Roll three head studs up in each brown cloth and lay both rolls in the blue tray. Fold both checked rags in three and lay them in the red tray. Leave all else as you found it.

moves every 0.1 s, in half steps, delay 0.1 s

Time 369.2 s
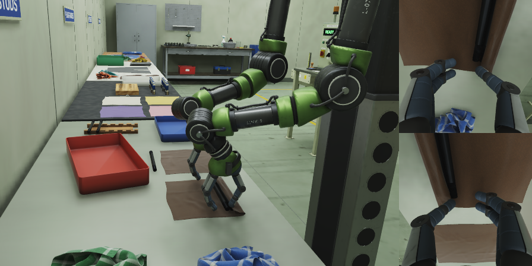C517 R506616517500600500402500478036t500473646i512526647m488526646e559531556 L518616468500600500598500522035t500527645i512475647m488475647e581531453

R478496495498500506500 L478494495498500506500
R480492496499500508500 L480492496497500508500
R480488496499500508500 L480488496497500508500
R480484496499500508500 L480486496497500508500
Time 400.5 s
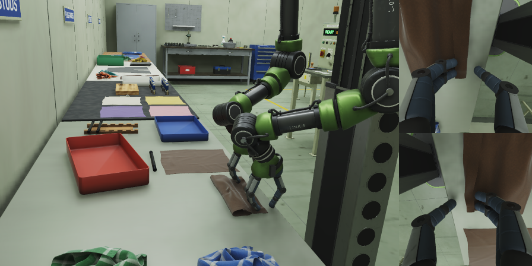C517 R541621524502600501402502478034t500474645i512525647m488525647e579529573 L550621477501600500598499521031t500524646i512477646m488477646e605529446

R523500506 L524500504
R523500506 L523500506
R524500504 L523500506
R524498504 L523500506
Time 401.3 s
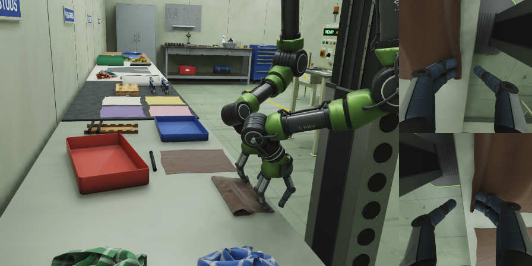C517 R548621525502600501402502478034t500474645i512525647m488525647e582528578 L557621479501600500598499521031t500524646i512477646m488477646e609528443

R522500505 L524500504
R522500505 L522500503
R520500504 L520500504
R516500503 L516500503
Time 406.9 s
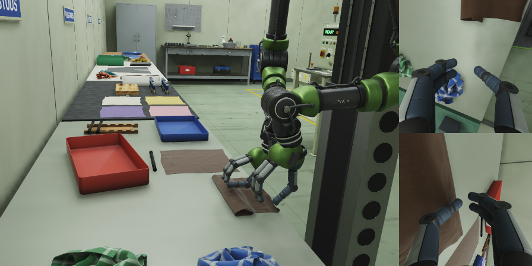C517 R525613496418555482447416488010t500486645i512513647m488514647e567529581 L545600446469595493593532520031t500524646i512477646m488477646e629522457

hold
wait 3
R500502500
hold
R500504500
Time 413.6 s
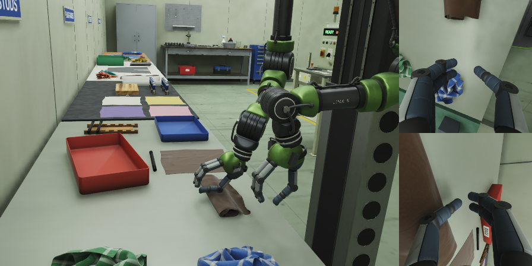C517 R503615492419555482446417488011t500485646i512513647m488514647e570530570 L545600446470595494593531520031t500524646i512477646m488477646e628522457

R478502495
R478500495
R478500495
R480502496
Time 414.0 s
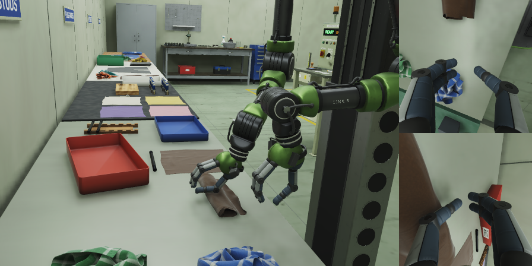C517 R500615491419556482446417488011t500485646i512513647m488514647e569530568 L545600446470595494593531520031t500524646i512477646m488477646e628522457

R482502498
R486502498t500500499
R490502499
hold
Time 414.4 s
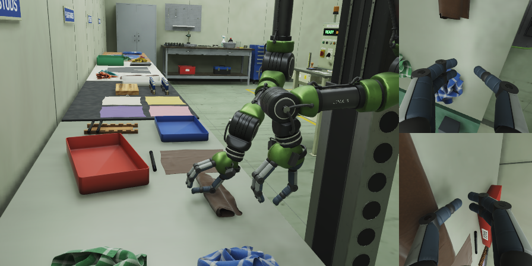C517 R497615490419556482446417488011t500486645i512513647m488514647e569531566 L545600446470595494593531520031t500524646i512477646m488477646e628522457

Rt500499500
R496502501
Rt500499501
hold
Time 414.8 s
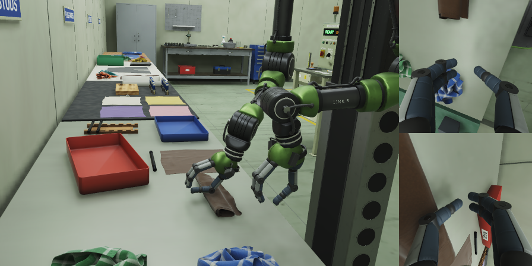C517 R497615490419556482445417488010t500486645i512513647m488514647e569531566 L545600446470595494593531520031t500524646i512477646m488477646e628522457

Rt500499501
hold
R500500500500500500500t500499500
R500496500499500502500
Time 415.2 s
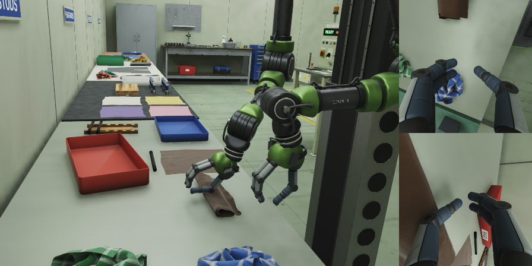C517 R497615490419556482446417488011t500485646i512513647m488514647e569531566 L545600446470595494593531520031t500524646i512477646m488477646e628522457

R498488499499500504500
R498482499498500506500t500499500
R500478500498500506500
R511482504t500501500
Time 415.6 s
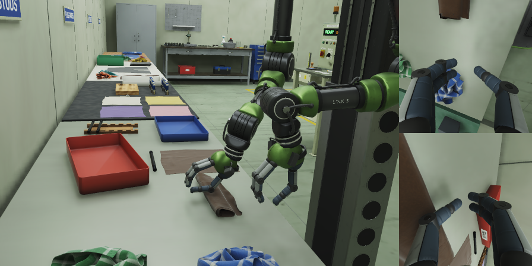C517 R496613490418555482447416489011t500485646i512513647m488514647e569531567 L545600446470595494593531520031t500524646i512477646m488477646e628522457

R527488507t500501500
R545494511
R559496513
R561498512
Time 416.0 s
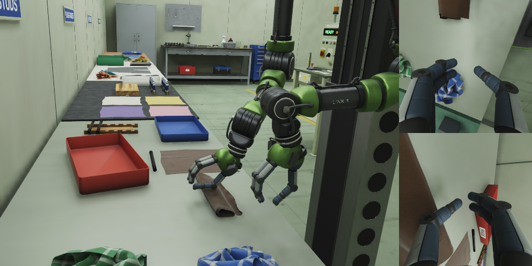C517 R500612491418554482448416489011t500485646i512513647m488514647e570530571 L545600446470595494593531520031t500524646i512477646m488477646e628522457

R559500513
R546504509
R531508508
R518512504
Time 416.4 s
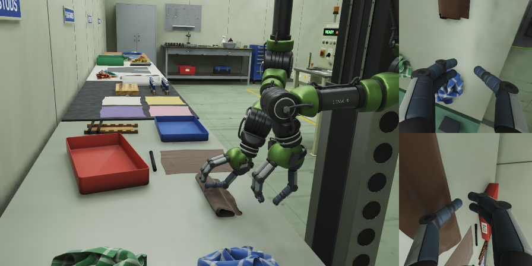C517 R509612493417553482448415489011t500485646i512513647m488514647e570530575 L545600446470595494593531520031t500524646i512477646m488477646e628522457

R509514503
R504512501
hold
hold
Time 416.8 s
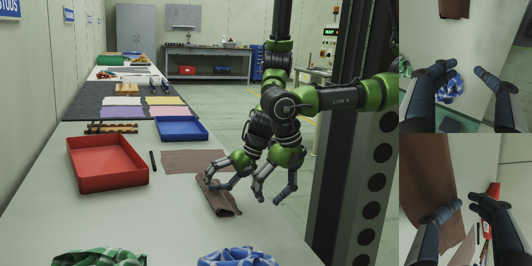C517 R511614493417553482448416489011t500485646i512513647m488514647e570530575 L545600446470595494593531520031t500524646i512477646m488477646e628522457

hold
R502500501
R502502501
hold
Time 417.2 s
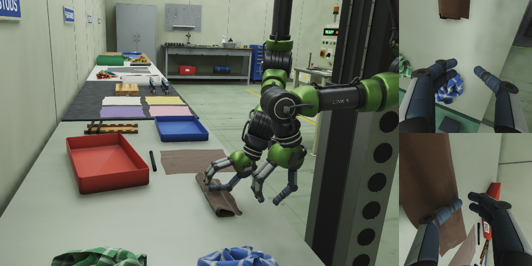C517 R511614493417553482448416489011t500485646i512513647m488514647e570530574 L545600446470595494593531520031t500524646i512477646m488477646e628522457

R500504500
R500504500
hold
R502504501
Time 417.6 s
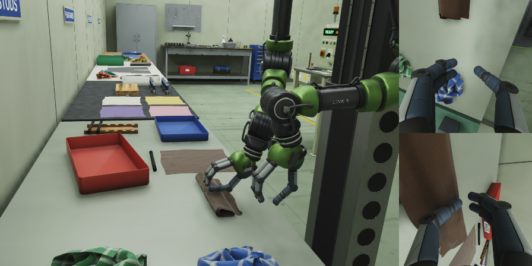C517 R511614493417553482448416489011t500485646i512513647m488514647e570530574 L545600446470595494593531520031t500524646i512477646m488477646e628522457

R502504501
hold
R500504500
Rt500499500
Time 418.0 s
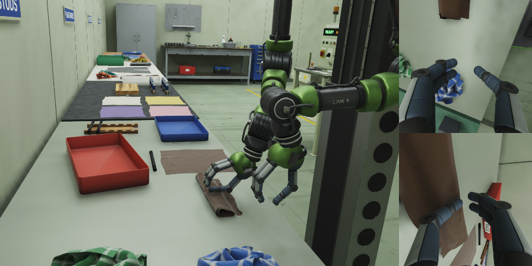C517 R511615493417554482448416489010t500486645i512513647m488514647e570530574 L545600446470595494593531520031t500524646i512477646m488477646e628522457

R496502501
R490502499t500497501
R484502499
R482502498
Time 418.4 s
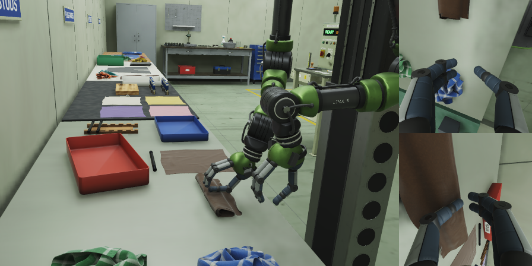C517 R510615493418554482447416489009t500487645i512513647m488514647e570530573 L545600446470595494593531520031t500524646i512477646m488477646e628522457

R480502498t500496501
R480502498
R480502498
R480502498t500496501
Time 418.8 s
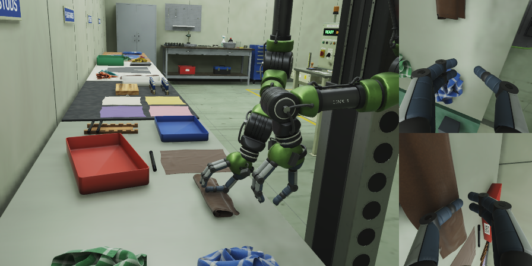C517 R507615492418554482447416489010t500486645i512513647m488514647e570530572 L545600446470595494593531520031t500524646i512477646m488477646e628522457

R478504497t500496501
R478502497
R476502496
R478502497
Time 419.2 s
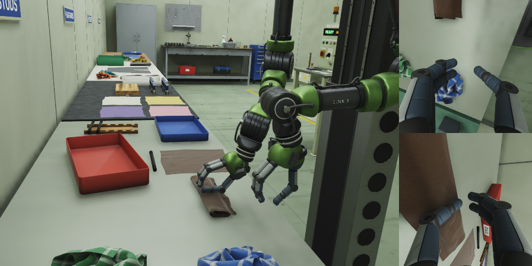C517 R505615492418554482447416489010t500486645i512513647m488514647e570530571 L545600446470595494593531520031t500524646i512477646m488477646e628522457

R478504497
R478502497
R478502497
R478502497t500497501
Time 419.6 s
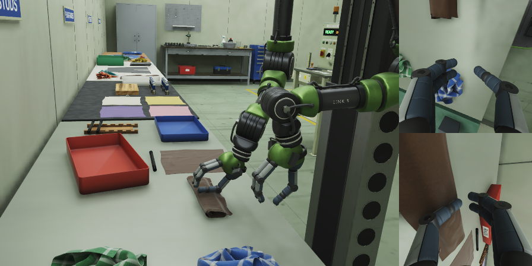C517 R502615491418554482447416489011t500485645i512513647m488514647e570530569 L545600446470595494593531520031t500524646i512477646m488477646e628522457

R478502495
R478502495
R478502497
R478502497t500498501
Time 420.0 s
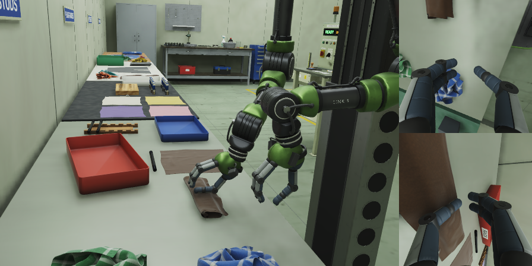C517 R498615490418554482447416489011t500485646i512513647m488514647e569531567 L545600446470595494593531520031t500524646i512477646m488477646e628522457

R478502497
R478502497
R478502497
R478502497
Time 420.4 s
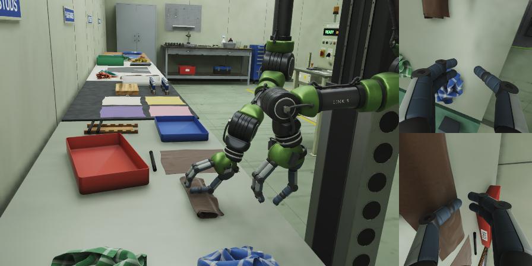C517 R495615490418554482447416489012t500484646i512513647m488514647e568531565 L545600446470595494593531520031t500524646i512477646m488477646e628522457

R478502497t500499500
R478502497
R478502497
R478502497t500499500
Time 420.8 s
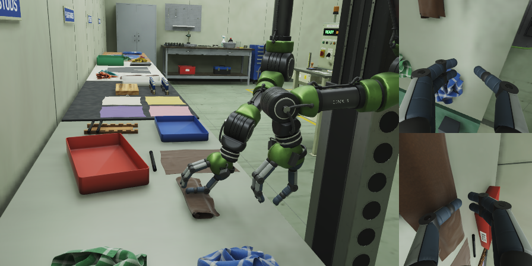C517 R492615489418554482447416489011t500485646i512513647m488514647e567531563 L545600446470595494593531520031t500524646i512477646m488477646e628522457

R478502495
R478502495
R478502497
R478502497
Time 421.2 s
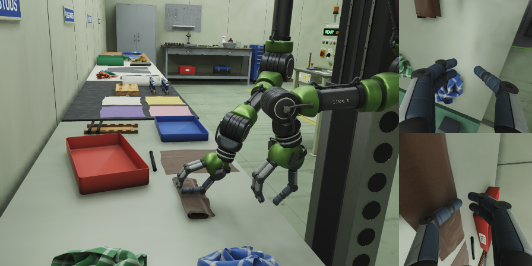C517 R490615488418554482447416489011t500485645i512513647m488514647e567531562 L545600446470595494593531520031t500524646i512477646m488477646e628522457

R480502498
R480502496
R478502495t500499501
R478502497
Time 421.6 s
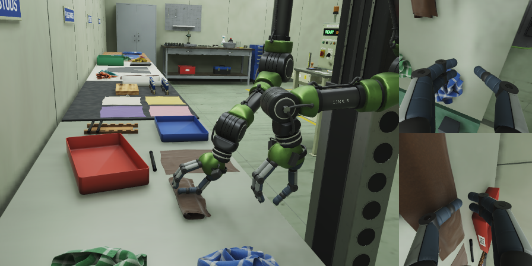C517 R487615488418554482447416489011t500485645i512513647m488514647e566531560 L545600446470595494593531520031t500524646i512477646m488477646e628522457

R478502497
R480502498
R482502498
hold
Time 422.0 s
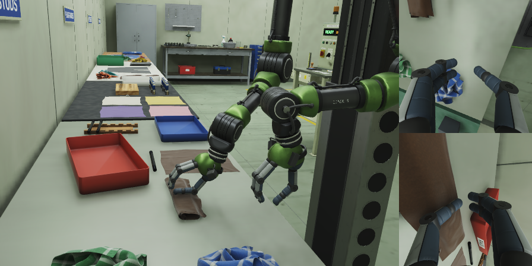C517 R484615487418554482447416489010t500486646i512513647m488514647e564531558 L545600446470595494593531520031t500524646i512477646m488477646e628522457

hold
R497502501
hold
hold
Rt500498500
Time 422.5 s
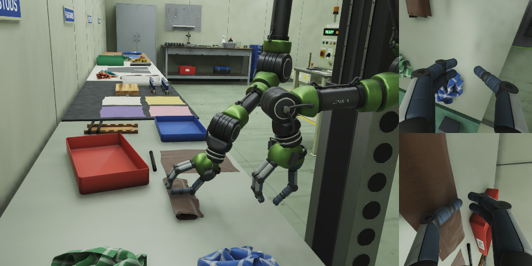C517 R482615487418554482447416489010t500486646i512513647m488514647e564531557 L545600446470595494593531520031t500524646i512477646m488477646e628522457

Lt500501500i500499500m500499500
R499496502t500489500i500509500m500508500 L491498501t500509500i500491500m500491500
R499486502t500478499i500517500m500517500 L481496500t500518500i500482500m500482500
R499478502t500467498i500524500m500522500 L463494503
R501474503502500501500t500465497i500521500m500521500 L446492503i500490500m500490500
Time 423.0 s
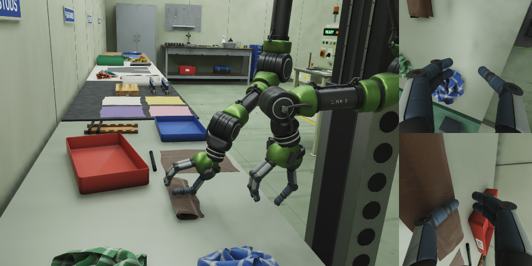C517 R482613486418554482447416489038t500472644i512528647m488528647e564531558 L543599446470595494593531520059t500539646i512463647m488463647e627523457

R499482508505500497500t500469497 L434494508502500501500t500503500
R497496516507502492500t500473498 L429498510
R491512528511504485500 L429502512503500499500
R487522540516506476500t500482500 L427504516503502497500
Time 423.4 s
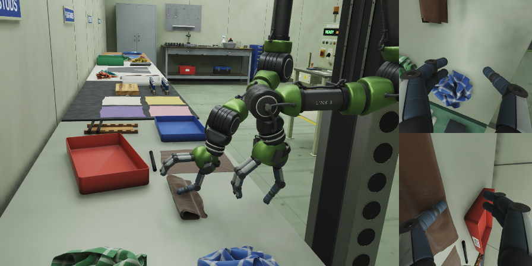C517 R481610487419557484445418487068t500455642i512541647m488541647e564531558 L532599447470595494593531521066t500542646i512459647m488459647e617527454

R486528548519508468500 L427506518504502495500
R487532553521508463500t500483501 L425508522504502495500
R490532556519506460500 L425510524504500495500
R494530555516504459500t500479502 L424510526504500495500
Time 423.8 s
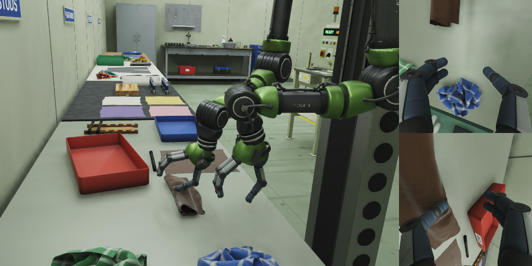C517 R480611492428569491433428483064t500460643i512541647m488541647e562531556 L523600450472596496594528520066t500542646i512459647m488459647e608529453

R500526552514504458500 L424510527506500496500
R503522549512502458500t500475501 L422508531506502496500
R505520548507500458500t500473500 L422508533506502496500
R508514545506500458500t500473500 L421508535506502496500
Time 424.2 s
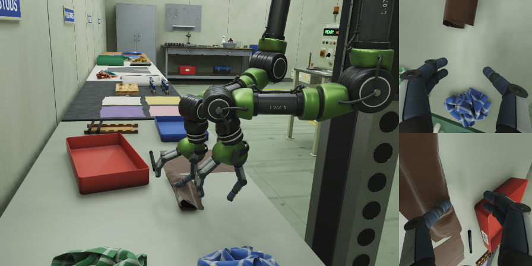C517 R479613499446584496418446480062t500462645i512541647m488541647e557530552 L511602454474597499594525521066t500542646i512459647m488459647e595531452

R512510542502498456500t500474499 L426512539507502492500
R510496535497498457500 L432516541506500489500
R513488532495496458500t500487498 L439522545506500487500
R512476527490496459500t500495499 L444524547507500485500
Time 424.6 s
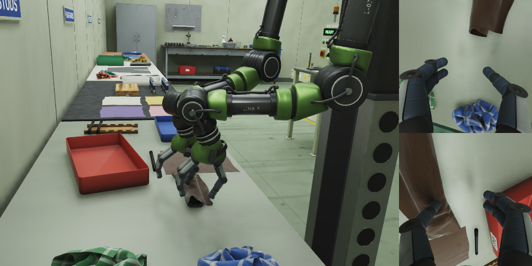C517 R480613505468595497408468480083t500441645i512541647m488541647e551529550 L499604460479598502596520521066t500542646i512459647m488459647e581531452

R511470523489496463500t500503500 L454522544507500485500
R509470518490496467500t500515501 L465518537506500487500
R507478511493496477500t500518501 L479512527505500491500
R504486506t500514500 L489506515
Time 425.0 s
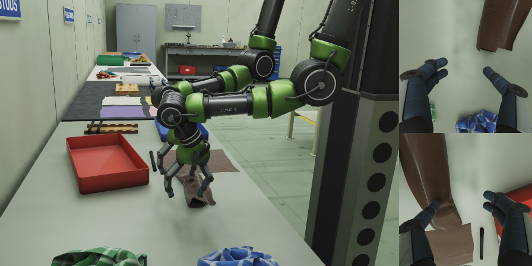C517 R482610508487599491403485479077t500447645i512541647m488541647e546528549 L492608466486599505597512521066t500542646i512459647m488459647e567528453

Rt500508500
hold
hold
hold
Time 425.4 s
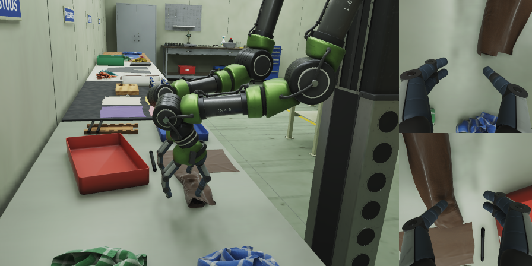C517 R483608508491599490403489478066t500458646i512541647m488541647e545528549 L491608467488599506597511522066t500542646i512459647m488459647e564527454

R505500510500502500500t500495500i500505500m500505500 L505500510500502500500t500501500i500499500m500499500
R510502520500504500500t500492500i500508500m500508500 L508500520500504500500
R518504535500506500500 L513502536499506497500
R524504544499506497500 L518504546499508497500
